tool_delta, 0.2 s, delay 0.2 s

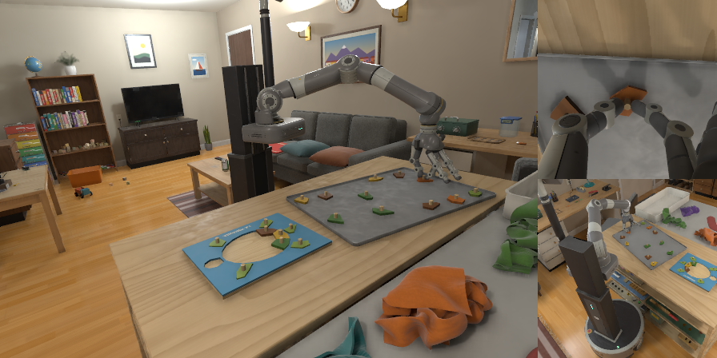R 615 439 1219, 0 100 0, 42 0 -91, 9, tips 0 -17 176, 30 124 158, 0 15 179, -30 124 158. Base. Camera 476, -2 32 95, 100 8 0

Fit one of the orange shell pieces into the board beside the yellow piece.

R499501487500500500491t500509496i500489508m500484493r500490508 B500500500
